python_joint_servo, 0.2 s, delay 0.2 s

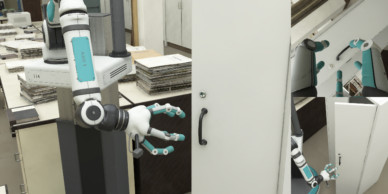R joints -41 49 106 -97 -71 -64, 290 509 1090, -59 73 -34, -78 -62 0, 95, tips 0 -56 147, 52 -17 147, 32 45 147, -33 45 147, -53 -17 147. Torso joints 863. Camera 1231 804 1529, -88 -35 -32, -36 93 -4
arm.servo_j([-0.709, 0.862, 1.856, -1.686, -1.242, -1.121])
arm.gripper.move(0.095)
arm.move_thumb(0.000, -0.056, 0.147)
arm.move_index(0.052, -0.017, 0.147)
arm.move_middle(0.032, 0.045, 0.147)
arm.move_ring(-0.033, 0.045, 0.147)
arm.move_little(-0.053, -0.017, 0.147)
torso.move(0.863)

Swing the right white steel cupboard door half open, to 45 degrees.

arm.servo_j([-0.703, 0.858, 1.861, -1.684, -1.240, -1.120])
arm.gripper.move(0.130)
arm.move_thumb(0.000, -0.074, 0.146)
arm.move_index(0.070, -0.023, 0.147)
arm.move_middle(0.044, 0.060, 0.146)
arm.move_ring(-0.044, 0.060, 0.147)
arm.move_little(-0.070, -0.022, 0.147)
